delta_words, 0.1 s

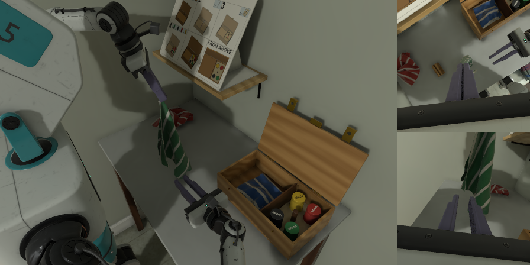R -94 697 575, -58 10 81, 81 0 58, 23. L -138 435 702, 33 94 7, 20 0 -98, 1. Base. Camera 818, -4 64 77, 100 5 0

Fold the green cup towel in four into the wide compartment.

L right 0 tipaway 0 close 1
